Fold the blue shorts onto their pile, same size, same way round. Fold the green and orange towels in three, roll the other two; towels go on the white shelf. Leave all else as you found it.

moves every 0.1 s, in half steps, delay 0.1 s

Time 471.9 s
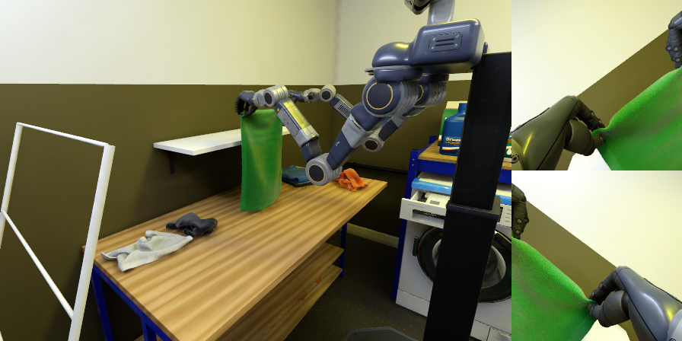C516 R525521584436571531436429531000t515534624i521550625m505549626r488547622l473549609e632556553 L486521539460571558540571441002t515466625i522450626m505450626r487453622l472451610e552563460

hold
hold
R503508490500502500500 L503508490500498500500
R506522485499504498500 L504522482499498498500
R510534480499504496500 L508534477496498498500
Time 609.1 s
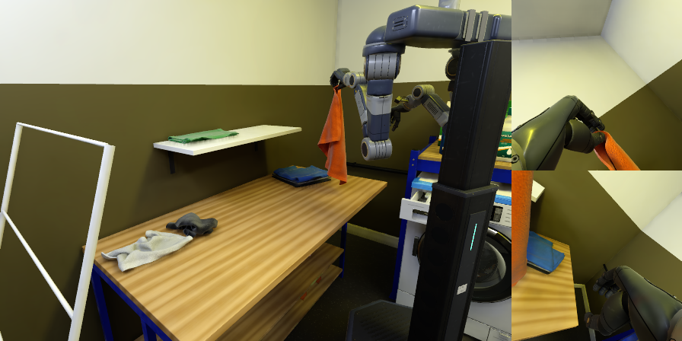C516 R673550607493597523471476593042t515518624i521575625m504575625r488576621l472578610e705557516 L602496602490553584506585447000t514464625i521448626m504450626r487453622l472451609e612556504

hold
B499501502
B497506511
B493514526
B488521540
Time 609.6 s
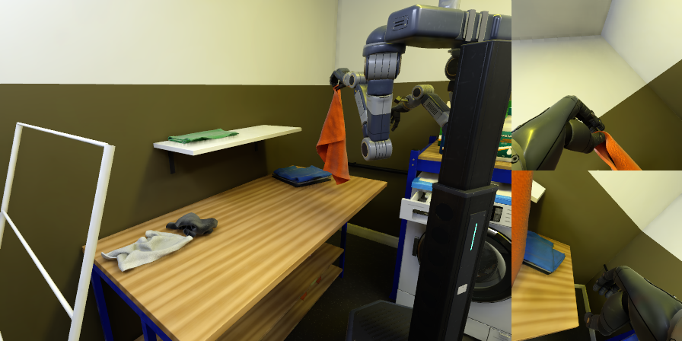C516 R670550606492597523469476592042t515518624i521575625m504575625r488576621l472578610e702557515 L599496600488553584507585447000t514464625i521448626m504450626r487453622l472451609e609556499

B484527552
B481532562
B478536568
B477537570
B478535568
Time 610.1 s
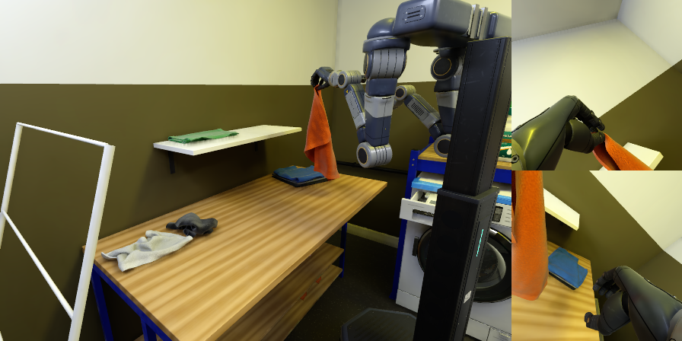C516 R632550588487597521449476583042t515518624i521575625m504575625r488576621l472578610e683557507 L564496566470553579519585451000t514464625i521448626m504450626r487453622l472451609e597556470

B480532564
B483529557
B486524546
B490517533
B495509518
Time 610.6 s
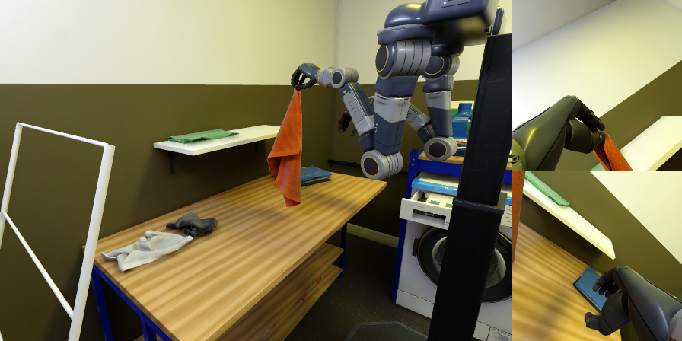C516 R600550564483597518433476570042t515518624i521575625m504575625r488576621l472578610e669557498 L539495527453553571529585456000t514464625i521448626m504450626r487453622l472451609e592556444

L508498507
hold
hold
hold
hold
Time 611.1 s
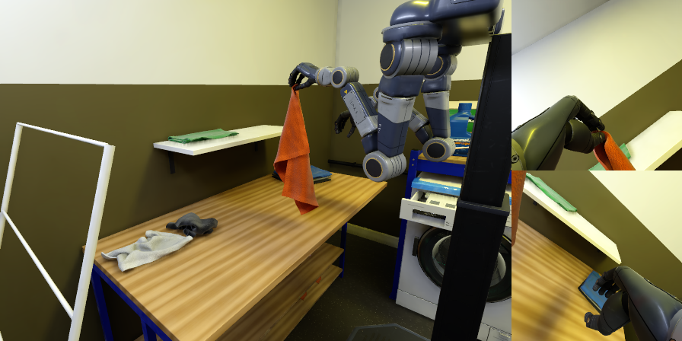C516 R599550564483597517432476569042t515518624i521575625m504575625r488576621l472578610e669557497 L538496526452553570530585456000t514464625i521448626m504450626r487453622l472451609e592556443

hold
hold
hold
hold
hold
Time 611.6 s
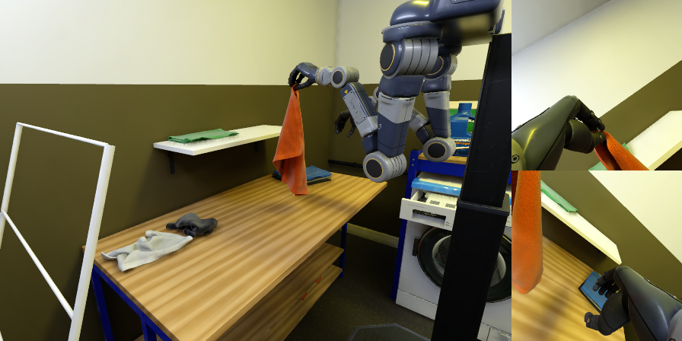C516 R598550562483597517432476569042t515518624i521575625m504575625r488576621l472578610e669557497 L538495525452553570530585456000t514464625i521448626m504450626r487453622l472451609e592556443

hold
hold
hold
hold
hold
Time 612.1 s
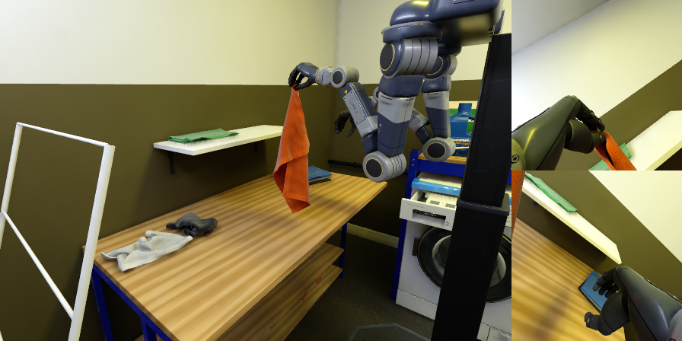C516 R598550563483597517432476569042t515518624i521575625m504575625r488576621l472578610e669557497 L538495525452553570530585456000t514464625i521448626m504450626r487453622l472451609e592556443

hold
hold
hold
hold
hold
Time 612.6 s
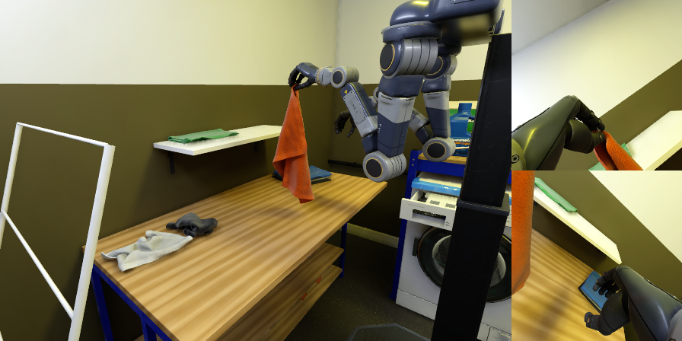C516 R598550563483597517432476569042t515518624i521575625m504575625r488576621l472578610e669557497 L538495525452553570530585456000t514464625i521448626m504450626r487453622l472451609e592556443

hold
hold
hold
hold
hold
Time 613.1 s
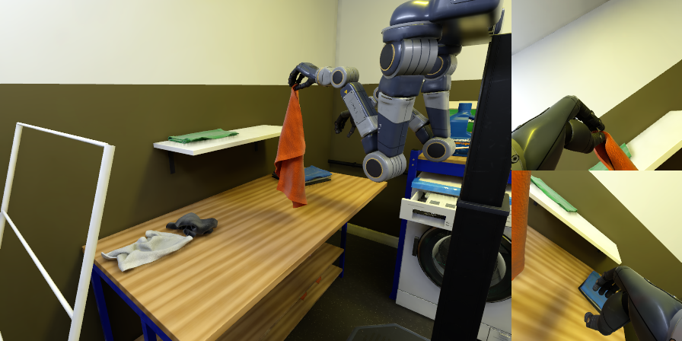C516 R598550563483597517432476569042t515518624i521575625m504575625r488576621l472578610e669557497 L538495525452553570530585456000t514464625i521448626m504450626r487453622l472451609e592556443

hold
hold
hold
hold
hold
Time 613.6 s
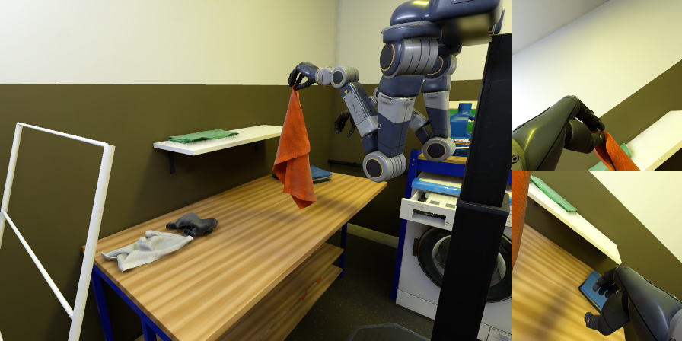C516 R598550563483597517432476569042t515518624i521575625m504575625r488576621l472578610e669557497 L538495525452553570530585456000t514464625i521448626m504450626r487453622l472451609e592556443

hold
hold
hold
hold
hold
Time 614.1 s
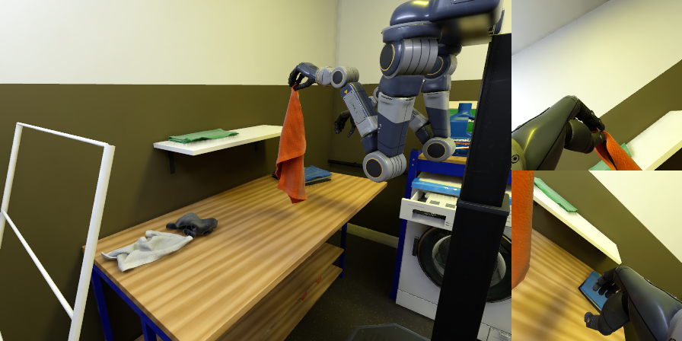C516 R598550563483597517432476569042t515518624i521575625m504575625r488576621l472578610e669557497 L538495525452553570530585456000t514464625i521448626m504450626r487453622l472451609e592556443

hold
hold
hold
hold
hold
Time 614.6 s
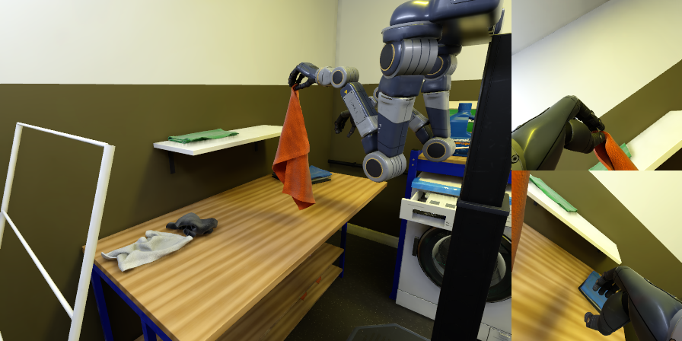C516 R598550563483597517432476569042t515518624i521575625m504575625r488576621l472578610e669557497 L538495525452553570530585456000t514464625i521448626m504450626r487453622l472451609e592556443

hold
hold
hold
hold
hold
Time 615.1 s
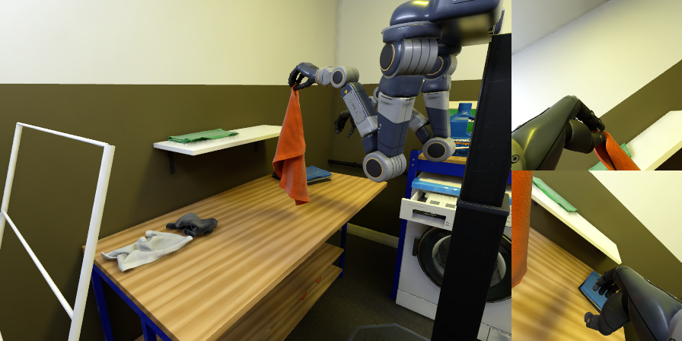C516 R598550563483597517432476569042t515518624i521575625m504575625r488576621l472578610e669557497 L538495525452553570530585456000t514464625i521448626m504450626r487453622l472451609e592556443

hold
hold
hold
hold
hold
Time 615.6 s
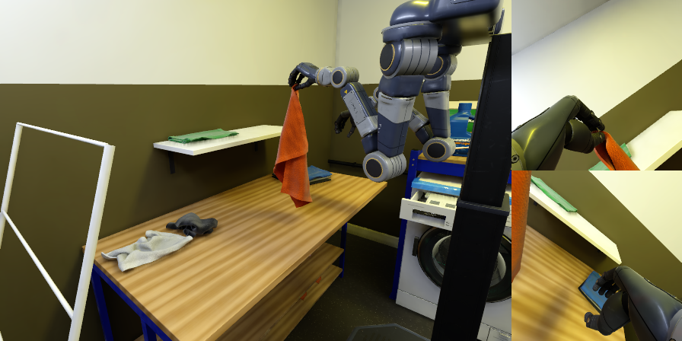C516 R598550563483597517432476569042t515518624i521575625m504575625r488576621l472578610e669557497 L538495525452553570530585456000t514464625i521448626m504450626r487453622l472451609e592556443

hold
hold
hold
hold
hold
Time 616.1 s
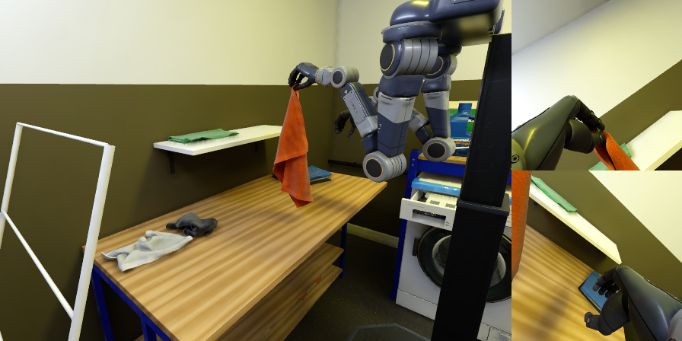C516 R598550563483597517432476569042t515518624i521575625m504575625r488576621l472578610e669557497 L538495525452553570530585456000t514464625i521448626m504450626r487453622l472451609e592556443

hold
hold
hold
hold
hold
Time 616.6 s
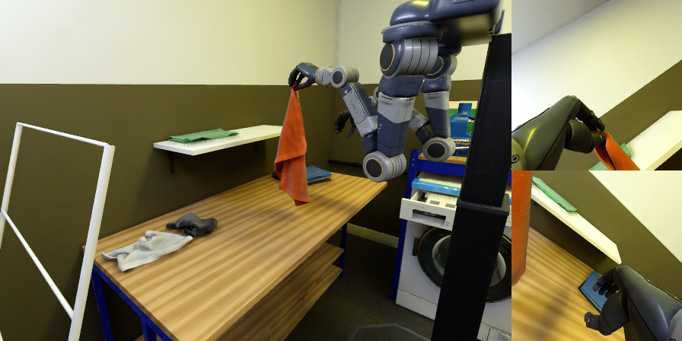C516 R598550563483597517432476569042t515518624i521575625m504575625r488576621l472578610e669557497 L538495525452553570530585456000t514464625i521448626m504450626r487453622l472451609e592556443

hold
hold
hold
hold
hold
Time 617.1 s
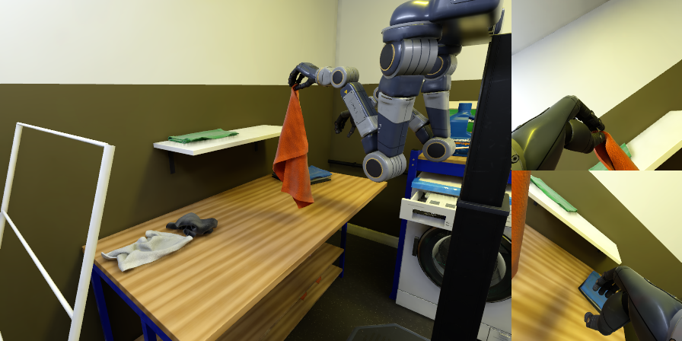C516 R598550563483597517432476569042t515518624i521575625m504575625r488576621l472578610e669557497 L538495525452553570530585456000t514464625i521448626m504450626r487453622l472451609e592556443

hold
hold
hold
hold
hold
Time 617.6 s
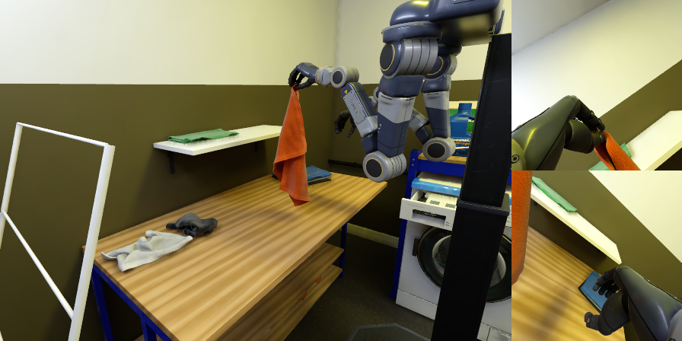C516 R598550563483597517432476569042t515518624i521575625m504575625r488576621l472578610e669557497 L538495525452553570530585456000t514464625i521448626m504450626r487453622l472451609e592556443

hold
hold
hold
hold
hold
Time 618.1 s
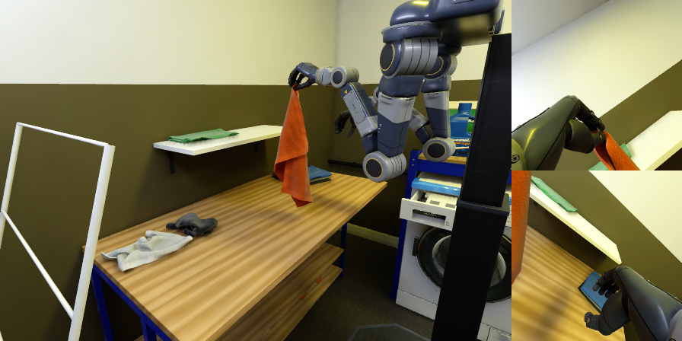C516 R598550563483597517432476569042t515518624i521575625m504575625r488576621l472578610e669557497 L538495525452553570530585456000t514464625i521448626m504450626r487453622l472451609e592556443

hold
hold
hold
hold
hold
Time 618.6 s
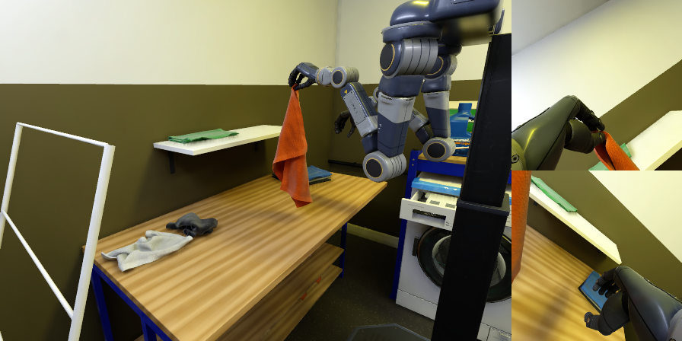C516 R598550563483597517432476569042t515518624i521575625m504575625r488576621l472578610e669557497 L538495525452553570530585456000t514464625i521448626m504450626r487453622l472451609e592556443

hold
hold
hold
hold
hold
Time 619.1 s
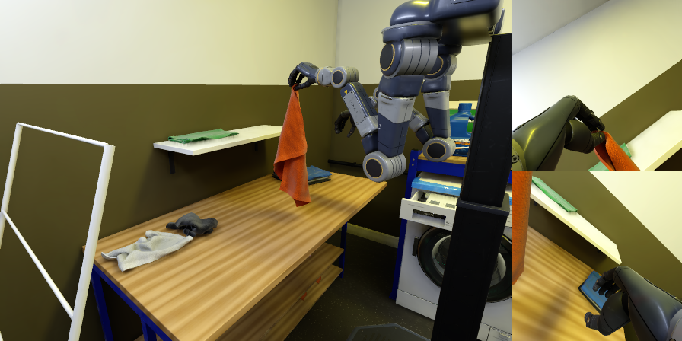C516 R598550563483597517432476569042t515518624i521575625m504575625r488576621l472578610e669557497 L538495525452553570530585456000t514464625i521448626m504450626r487453622l472451609e592556443

hold
hold
hold
hold
hold
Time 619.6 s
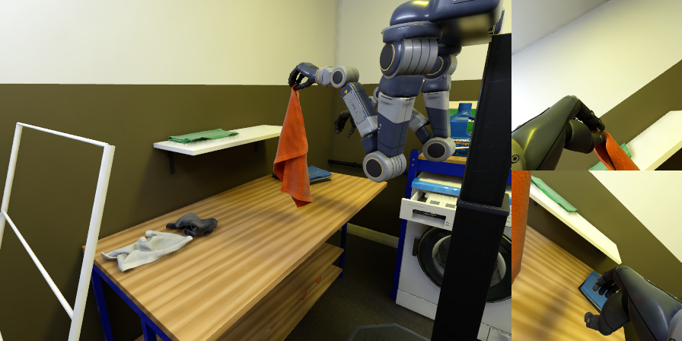C516 R598550563483597517432476569042t515518624i521575625m504575625r488576621l472578610e669557497 L538495525452553570530585456000t514464625i521448626m504450626r487453622l472451609e592556443

hold
hold
hold
hold
hold
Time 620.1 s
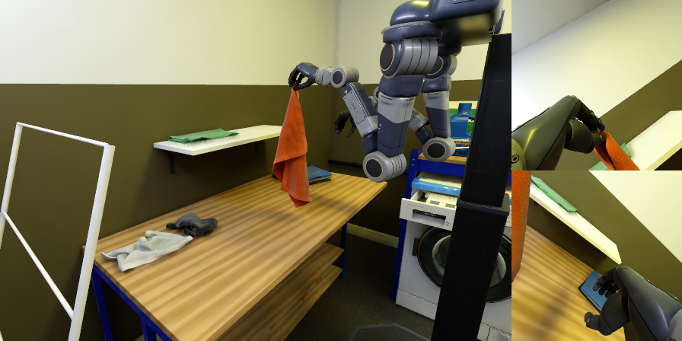C516 R598550563483597517432476569042t515518624i521575625m504575625r488576621l472578610e669557497 L538495525452553570530585456000t514464625i521448626m504450626r487453622l472451609e592556443

hold
hold
hold
hold
hold
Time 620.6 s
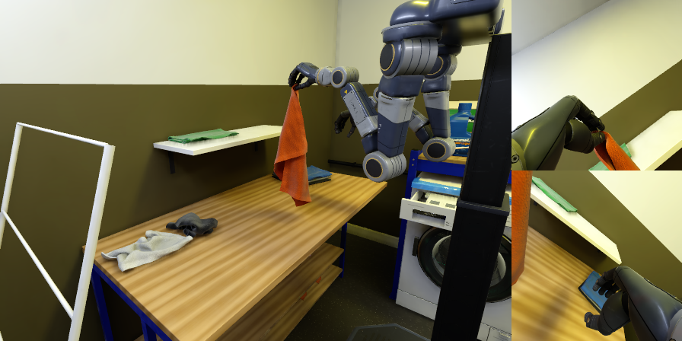C516 R598550563483597517432476569042t515518624i521575625m504575625r488576621l472578610e669557497 L538495525452553570530585456000t514464625i521448626m504450626r487453622l472451609e592556443

hold
hold
hold
hold
hold
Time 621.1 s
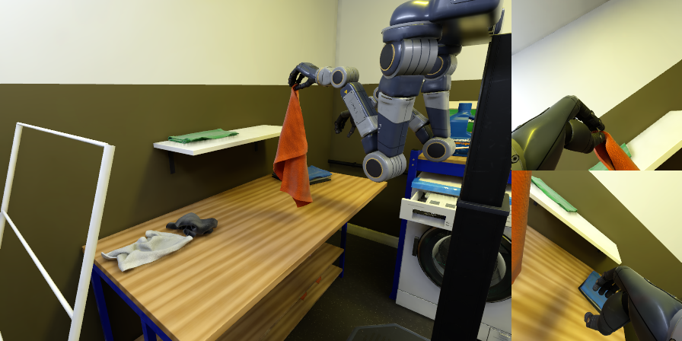C516 R598550563483597517432476569042t515518624i521575625m504575625r488576621l472578610e669557497 L538495525452553570530585456000t514464625i521448626m504450626r487453622l472451609e592556443

hold
hold
hold
hold
hold
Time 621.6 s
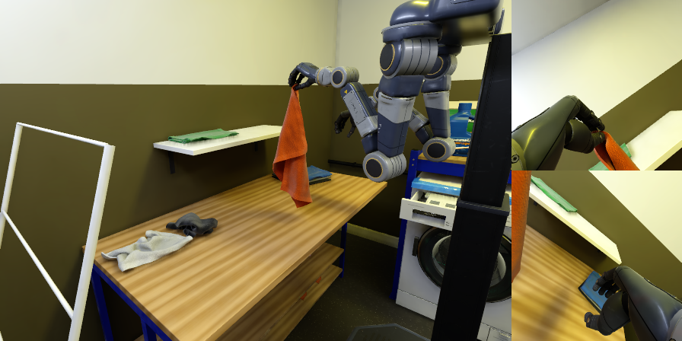C516 R598550563483597517432476569042t515518624i521575625m504575625r488576621l472578610e669557497 L538495525452553570530585456000t514464625i521448626m504450626r487453622l472451609e592556443

hold
hold
hold
hold
hold
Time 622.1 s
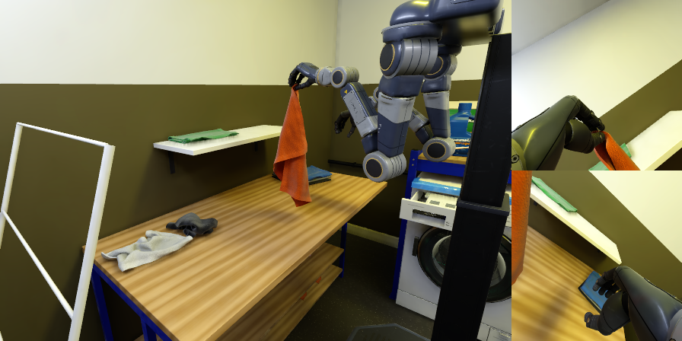C516 R598550563483597517432476569042t515518624i521575625m504575625r488576621l472578610e669557497 L538495525452553570530585456000t514464625i521448626m504450626r487453622l472451609e592556443

hold
hold
hold
hold
hold
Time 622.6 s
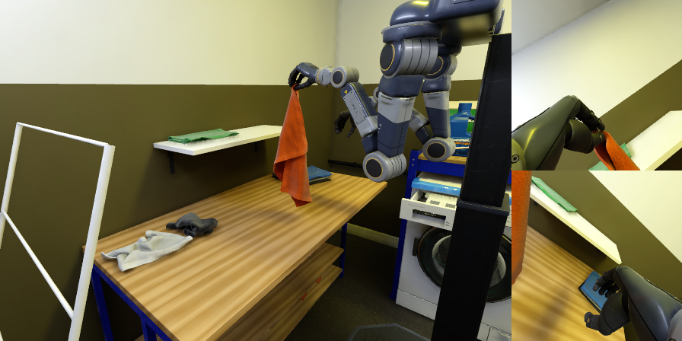C516 R598550563483597517432476569042t515518624i521575625m504575625r488576621l472578610e669557497 L538495525452553570530585456000t514464625i521448626m504450626r487453622l472451609e592556443

hold
hold
hold
hold
hold
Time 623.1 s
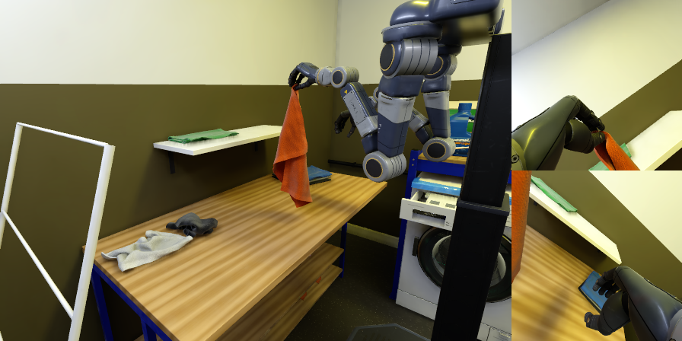C516 R598550563483597517432476569042t515518624i521575625m504575625r488576621l472578610e669557497 L538495525452553570530585456000t514464625i521448626m504450626r487453622l472451609e592556443

hold
hold
hold
hold
hold
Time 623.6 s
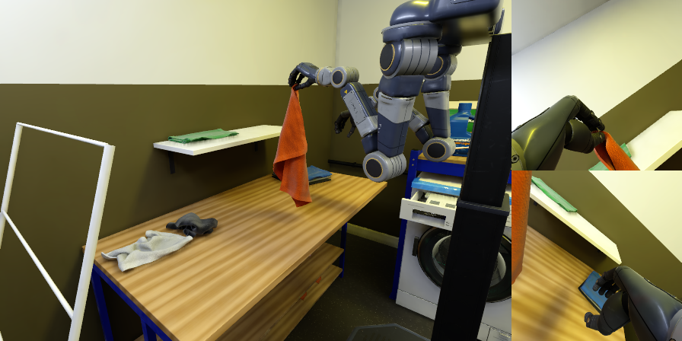C516 R598550563483597517432476569042t515518624i521575625m504575625r488576621l472578610e669557497 L538495525452553570530585456000t514464625i521448626m504450626r487453622l472451609e592556443

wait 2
Ri500499500m500499500
R501498494496500505500t500502500i500498500r500497500l500497500
R500496493493502510500t501512498i500493499m500496499
R497494490489504516500t500503500i500498500m500499500
R493494488486504518500t500512498i500493499m500495499
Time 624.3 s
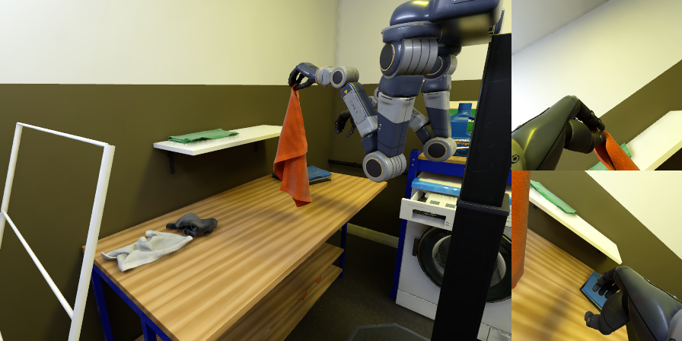C516 R598549562478597514434475570032t516525623i521571625m504573625r488573621l472575610e669557496 L538495525452553570530585456000t514464625i521448626m504450626r487453622l472451609e592556443

R492494486484504522500t499496501i500502500m500500501
R491492484483504525500
R491492482483504525500m500501500
R490492480482504523500
R487492480481504524500
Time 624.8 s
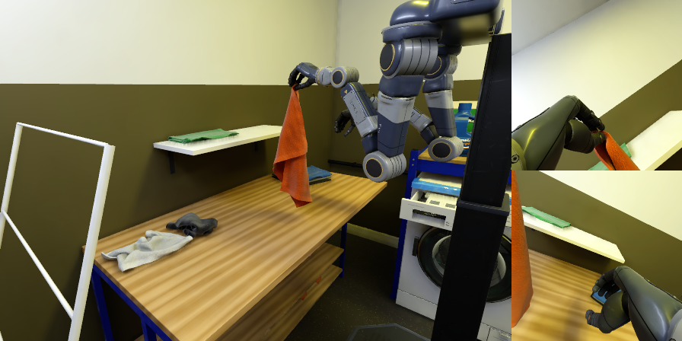C516 R594547557458591500442473577035t515522624i521572625m504572625r488573621l472575610e672556490 L538495525452553570530585456000t514464625i521448626m504450626r487453622l472451609e592556443

R486492481481504524500
R486494481483504525500
R485494479483506525500
R483492477482506523500
R482492476482504523500
